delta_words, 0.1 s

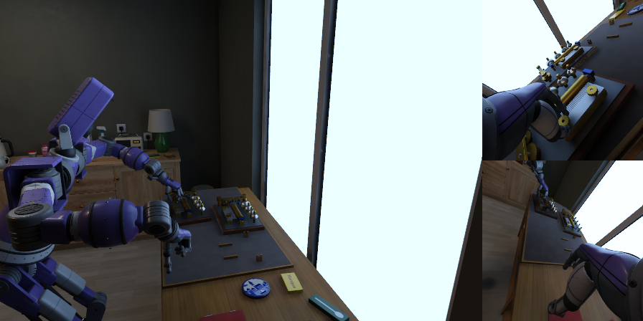R -197 542 809, 0 100 0, 31 0 95, 47, tips 15 4 124, 15 89 126, 7 43 74, -10 40 66. L -372 663 1559, 2 100 -1, -100 2 -4, 17, tips 15 -31 124, 24 -63 125, 6 -64 125, -10 -42 56. Base. Camera 748, 0 27 96, 100 0 0

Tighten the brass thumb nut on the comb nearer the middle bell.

R right 0 close 1t500501500i500500500m500500500r500500500 L right 1 away 1 tipaway 1 cw 15 close 15t501486496i499507498m500505498r500500500
